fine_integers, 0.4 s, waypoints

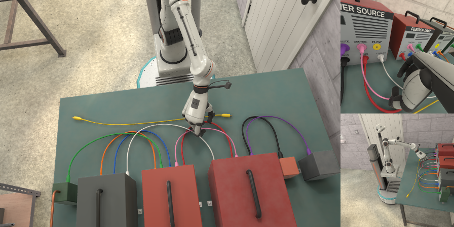R 639 87 899, 23 26 -94, 77 -64 1, 19, tips 24 38 154, 24 95 157, 9 61 105, -14 57 94, -30 55 84. Base. Camera 1034 -56 2021, -40 -1 -92, 13 99 -7
63938,8683,89947,-26789,-12579,-4820,1858,2394,3814,15415,2415,9472,15662,880,6131,10506,-1386,5664,9392,-3015,5532,8448,0,0,0

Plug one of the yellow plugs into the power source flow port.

56277,16786,87362,-23244,-18440,-2998,1828,2396,3881,15415,2368,9454,15646,874,6143,10530,-1394,5660,9376,-2981,5521,8434,6,4,1
